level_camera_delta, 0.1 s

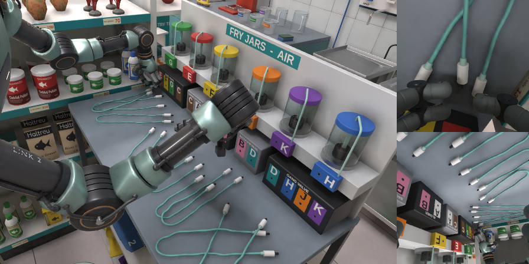R 54 446 619, -14 75 65, -98 0 -21, 126, tips 0 -75 146, 12 74 147, -12 74 147. L -169 626 1186, 10 99 13, -80 0 60, 20, tips 0 18 129, 12 -19 130, -12 -19 130. Base. Camera 1516, 4 59 81, 100 -7 0

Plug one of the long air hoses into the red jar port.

R498499500500500500500i500500500m500500500 L490521490503499496493t500495498i500504499m500504499
